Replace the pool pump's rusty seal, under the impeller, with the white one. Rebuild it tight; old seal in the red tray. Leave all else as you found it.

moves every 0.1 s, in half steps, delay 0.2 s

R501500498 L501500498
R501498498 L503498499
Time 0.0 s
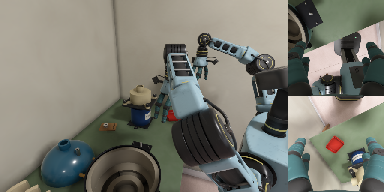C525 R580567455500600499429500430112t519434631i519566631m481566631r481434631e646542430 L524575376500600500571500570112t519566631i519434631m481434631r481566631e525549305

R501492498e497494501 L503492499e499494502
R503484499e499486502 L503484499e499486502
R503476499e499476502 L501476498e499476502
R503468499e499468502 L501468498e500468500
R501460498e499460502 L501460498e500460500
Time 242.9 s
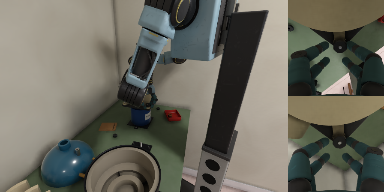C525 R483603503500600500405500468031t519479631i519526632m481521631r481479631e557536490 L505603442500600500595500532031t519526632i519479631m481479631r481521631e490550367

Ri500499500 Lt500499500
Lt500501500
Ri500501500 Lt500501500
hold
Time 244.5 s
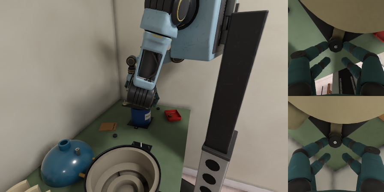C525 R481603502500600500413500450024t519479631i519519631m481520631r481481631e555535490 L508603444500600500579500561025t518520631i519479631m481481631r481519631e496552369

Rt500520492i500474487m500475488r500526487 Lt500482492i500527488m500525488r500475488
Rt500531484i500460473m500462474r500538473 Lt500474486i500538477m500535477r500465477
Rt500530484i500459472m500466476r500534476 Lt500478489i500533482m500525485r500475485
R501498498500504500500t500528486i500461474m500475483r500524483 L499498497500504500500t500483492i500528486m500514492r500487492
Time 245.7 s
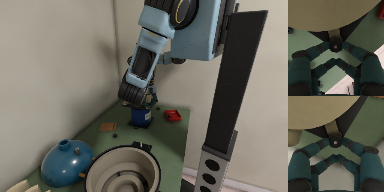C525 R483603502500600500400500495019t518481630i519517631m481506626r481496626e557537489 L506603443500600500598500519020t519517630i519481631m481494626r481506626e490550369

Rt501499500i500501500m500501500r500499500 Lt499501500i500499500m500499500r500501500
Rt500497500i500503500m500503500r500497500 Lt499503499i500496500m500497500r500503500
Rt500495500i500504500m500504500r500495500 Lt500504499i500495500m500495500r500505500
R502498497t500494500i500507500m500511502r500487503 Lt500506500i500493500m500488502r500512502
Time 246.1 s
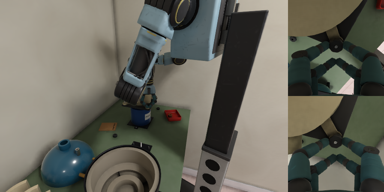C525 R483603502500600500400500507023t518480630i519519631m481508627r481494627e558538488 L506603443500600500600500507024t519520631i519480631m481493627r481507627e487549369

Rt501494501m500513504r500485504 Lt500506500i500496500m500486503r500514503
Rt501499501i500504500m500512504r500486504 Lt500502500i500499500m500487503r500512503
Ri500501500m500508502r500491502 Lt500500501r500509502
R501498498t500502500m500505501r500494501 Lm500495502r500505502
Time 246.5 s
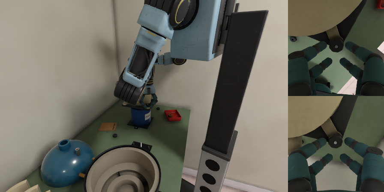C525 R483603502500600500400500508036t518473631i519525631m481518629r481483629e558538488 L506603443500600500600500507036t519526630i519474631m481482629r481518629e487549369

Lm500497501
Lr500502501
hold
Rm500501500
hold
R501486498 L501492498
R503466499 L501478498
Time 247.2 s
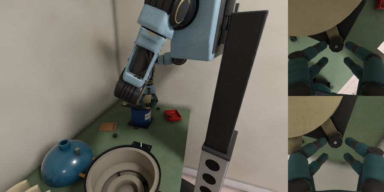C525 R483603502500600500400500508034t519475631i519525631m481524631r481475631e558538488 L506603443500600500600500507034t519525631i519475631m481475631r481525631e487549369

R504432500502504501500t500499500i500501500m500501500r500499500 L497458498500502500500t500501500i500499500m500499500r500501500
R509394504502510501500 L489434495
R528378516500534500500m500501500 L467430488500508500500
R554386530500568500500 L435444479500516500500m500499500
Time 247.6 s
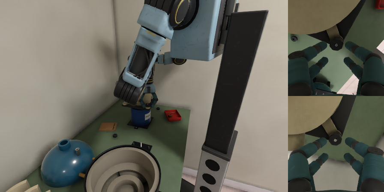C525 R483599502500600500400500508034t519475631i519525631m481525631r481475631e559538489 L505600443500600500600500506034t519525631i519475631m481475631r481525631e486549369

R578422541498600499500 L407474471499522502500e441472466
R594462542498620499500 L391506465499526502500e440468456
R601500539499628497500 L389532466499526502500e447468454
R604528531499632497500 L390552467500524500500
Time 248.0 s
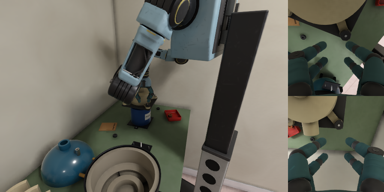C525 R490581506499600500407499536036t519474631i519526631m481526631r481475631e564538492 L497591440501600500600499499036t519526631i519474631m481474631r481526631e481546366

R604552524501632498500 L394564469500524500500
R602572516501632498500 L396572469502522501500
R600592508501632498500 L401578469502522501500
R596610503501630498500 L407584471502522501500
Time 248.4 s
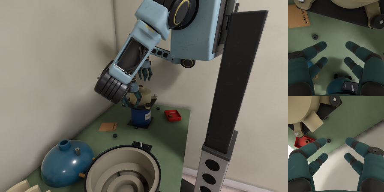C525 R505583512499600499452500588036t519474631i519526631m481526631r481475631e576544488 L480598435501600500599499486036t519526631i519474631m481474631r481526631e474542359

R593626496501626498500 L415588473502520501500
R586638492501618498500 L421594475501518503500
R576648490500606500500 L431600477501516503500
R565654487503592499500e514516442 L444604480501514503500
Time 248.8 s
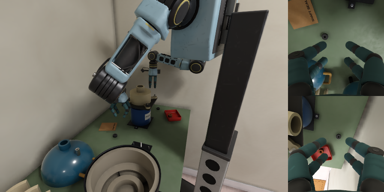C525 R520599514500600499522501598036t519474631i519526631m481526631r481475631e587551477 L465611431501600500596499474036t519526631i519474631m481474631r481526631e471540356

R551648488503570499500 L461598487500510500500
R537632491503548499500 L475588491
R522600492502528501500 L489566495502504501500
R510560495 L497540498
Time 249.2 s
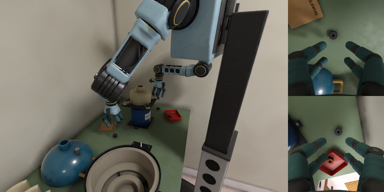C525 R531623513500600499569500572036t519474631i519526631m481526631r481475631e590554467 L454627427500600500594500466036t519526631i519474631m481474631r481526631e472541360

hold
hold
hold
hold
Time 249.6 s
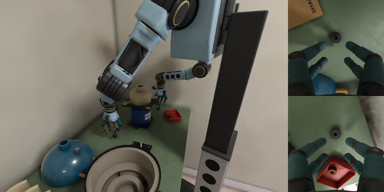C525 R533636512500600500577500563036t519474631i519526631m481526631r481475631e588554465 L453636427500600500593500464036t519526631i519474631m481474631r481526631e474542364

R501514498500498500500 L501512498
R503528499500494500500 L502526501
R503544499 L502540501
R503550499 L502548501
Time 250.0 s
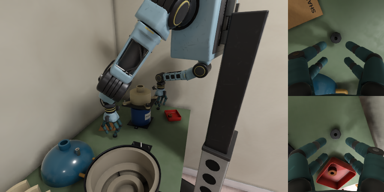C525 R534636512500600500577500563036t519474631i519526631m481526631r481475631e588554465 L453636427500600500593500464036t519526631i519474631m481474631r481526631e475543364

R501544498 L501544498
R501536498 L501536498
R501522498 L501522498
R501514498 L501512498
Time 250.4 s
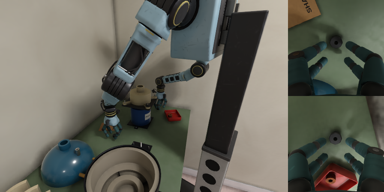C525 R534644512500600500576500565036t519474631i519526631m481526631r481475631e585554467 L453644427500600500593500464036t519526631i519474631m481474631r481526631e477544370

L501506498
hold
hold
Rt500505500i500495500m500494500r500505500 Lt500494500i500506500m500505500r500495500
